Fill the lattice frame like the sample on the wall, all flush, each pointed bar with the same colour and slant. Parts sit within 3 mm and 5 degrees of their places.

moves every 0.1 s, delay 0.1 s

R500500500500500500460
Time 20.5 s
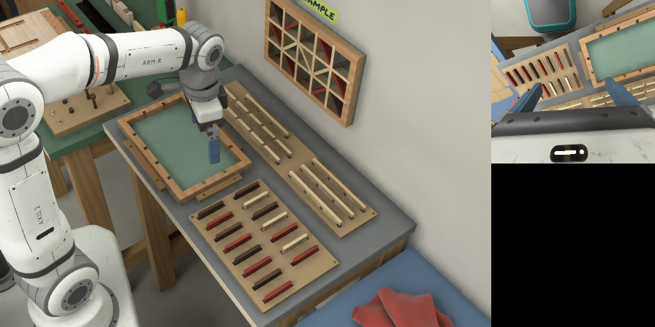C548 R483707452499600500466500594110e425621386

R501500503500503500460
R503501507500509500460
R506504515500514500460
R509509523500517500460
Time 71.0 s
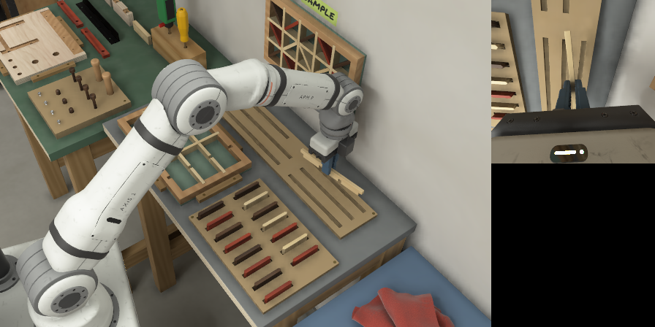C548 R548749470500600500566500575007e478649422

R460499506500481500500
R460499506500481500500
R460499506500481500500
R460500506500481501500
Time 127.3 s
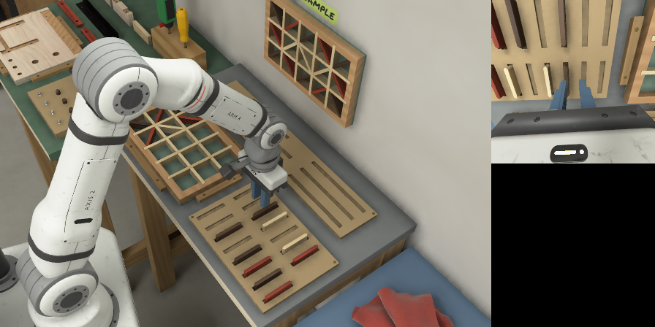C548 R514754448499600500441499581020e459632408

R504504497
R501501499500501500500
hold
hold
R500508500
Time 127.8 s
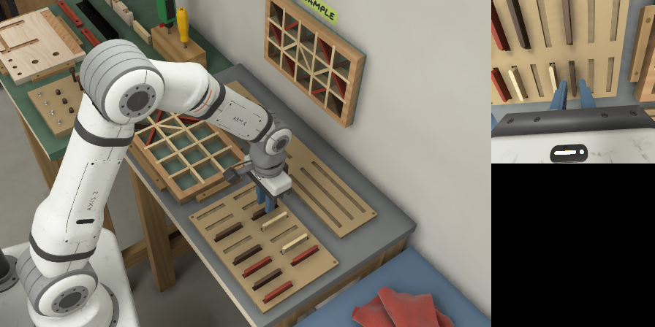C548 R515755448499600500443500582020e460633408

R499514500
R499514500
R500507500
R500503500
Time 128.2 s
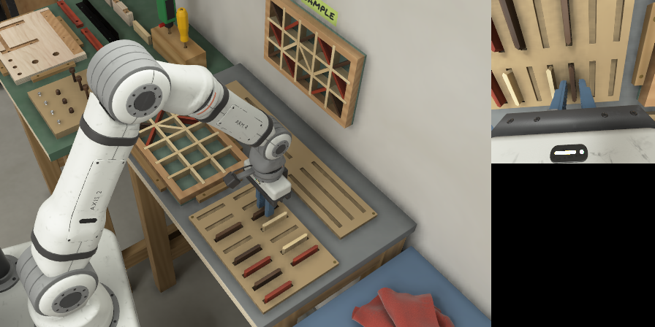C548 R515759448499600500443500582020e462634410

hold
hold
R499499500500500500480
hold
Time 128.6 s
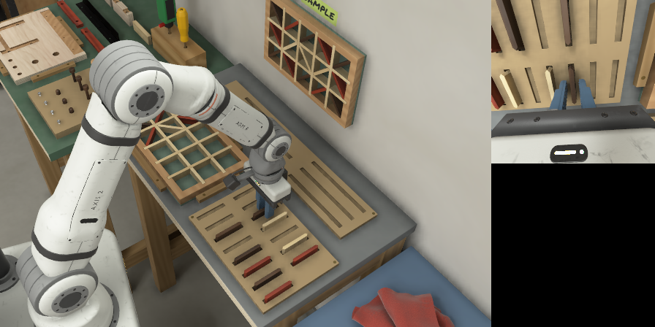C548 R515760448499600500443500582020e462635410

R500500500
hold
hold
hold
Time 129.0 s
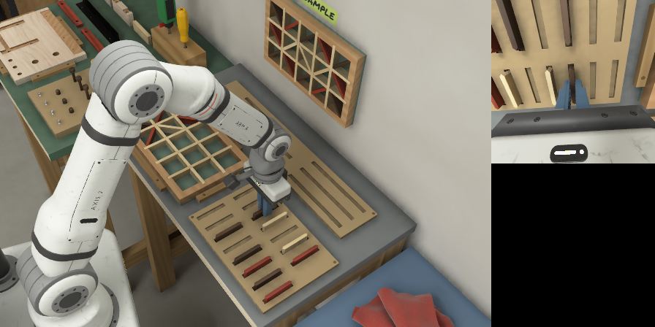C548 R515760448499600500443500582007e462635410

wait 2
R500492500
R499485501500501500500
R496478505500504500500
R492476512500508500500
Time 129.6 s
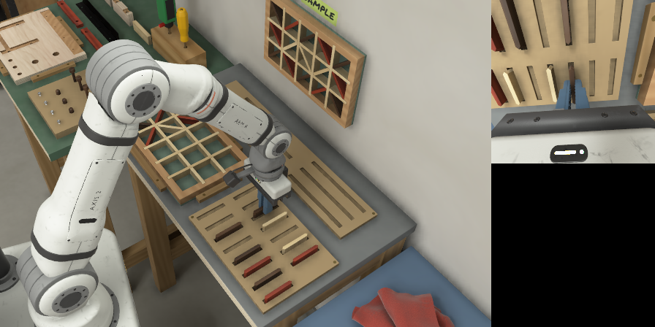C548 R514756448499600500444500583007e459633409

R487481522500512500500
R480489531500514500500
R474496540500514500500
R471499546501514500500
